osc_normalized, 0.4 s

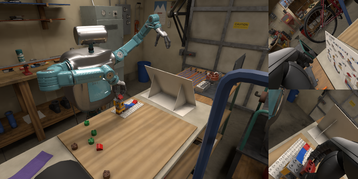R 382 -18 162, 0 0 -100, -8 100 0, 25, tips 16 26 124, 25 66 125, 7 66 125. L 347 478 407, 0 0 -100, -100 0 0, 96, tips 15 12 123, 21 -106 124, 4 -106 125. Base. Camera 1058 -605 657, -61 65 -45, 73 68 1

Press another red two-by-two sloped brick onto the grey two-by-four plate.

[0.010, -0.003, -0.043, -0.006, 0.030, 0.015, 0.78, 0.000, 0.000, 0.000, 0.000, 0.000, 0.000, 0.000, 0.000, 0.000, 0.000, 0.000, 0.000, 0.000, 0.000, 0.000, -1.00, 0.000, 0.000, 0.000, 0.000, 0.000, 0.000, 0.000, 0.000, 0.000, 0.000, 0.000, 0.000]
